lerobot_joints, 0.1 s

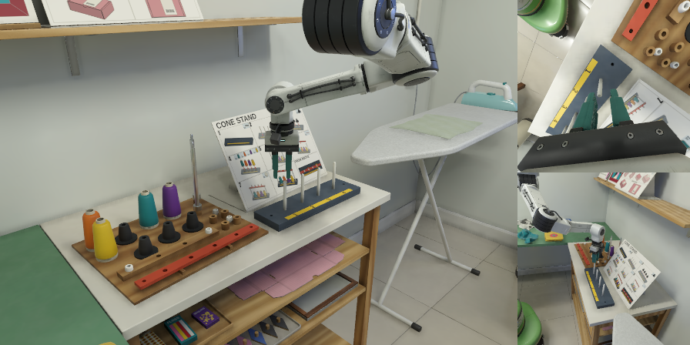R joints 106 76 -115 112 67 -74 80, 590 -382 946, 0 0 -100, 93 37 0, 26. Torso joints 584. Base. Camera 176 641 1396, 40 -84 -38, -91 -42 -2
{"j1.pos": 105.9, "j2.pos": 75.7, "j3.pos": -114.6, "j4.pos": 111.6, "j5.pos": 66.8, "j6.pos": -73.6, "j7.pos": 80.4, "grip.pos": 27, "t1.pos": 583.7, "forward.pos": 0.0, "left.pos": 0.0, "turn_left.pos": 0.0}

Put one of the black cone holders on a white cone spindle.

{"j1.pos": 102.0, "j2.pos": 74.9, "j3.pos": -113.0, "j4.pos": 112.7, "j5.pos": 66.5, "j6.pos": -75.7, "j7.pos": 84.9, "grip.pos": 49, "t1.pos": 583.6, "forward.pos": 0.1, "left.pos": 0.0, "turn_left.pos": 0.0}
